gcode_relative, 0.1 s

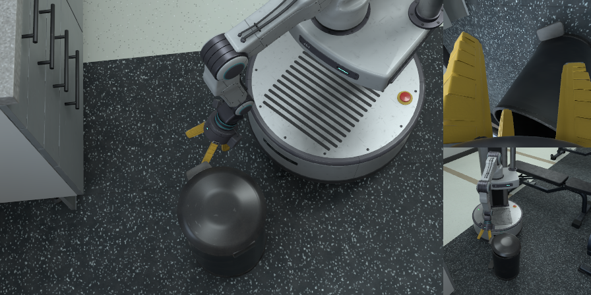R 467 -136 334, 50 -17 -85, -72 46 -52, 100. Camera 892 438 2141, -24 -28 -93, -65 76 -6

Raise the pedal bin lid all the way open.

G91 G1 X1.9 Y3.8 Z21.5 A0.0 B-0.1 C0.6 S100.7
